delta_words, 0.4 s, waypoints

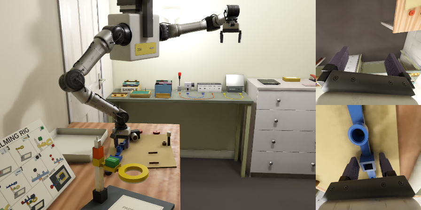R -206 661 1462, 0 100 0, -99 0 14, 53. L 441 99 1741, -1 100 -8, -93 2 37, 94. Base. Camera 691, 0 28 96, 100 0 0

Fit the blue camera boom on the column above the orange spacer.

R down 7 near 1 tipaway 0 L right 0 B500500500
